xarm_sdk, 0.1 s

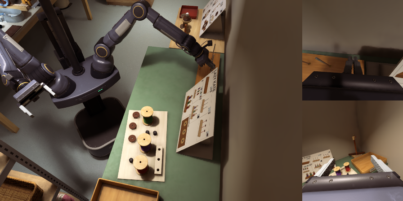R 432 -219 400, 94 32 -7, 32 -94 -9, 110. L 530 685 178, 50 51 -69, 71 -70 0, 5. Camera 1125 -69 1089, -52 28 -81, 54 84 -6
right.set_servo_cartesian([431.9, -218.7, 399.5, -129.5, -83.5, -31.8])
right.set_gripper_position(850)
left.set_servo_cartesian([530.4, 685.2, 178.1, -179.9, -46.0, 45.6])
left.set_gripper_position(38)

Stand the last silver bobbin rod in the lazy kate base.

right.set_servo_cartesian([431.9, -218.6, 399.5, -129.5, -83.5, -31.8])
left.set_servo_cartesian([530.8, 685.0, 173.9, -179.9, -46.0, 45.6])
left.set_gripper_position(0)
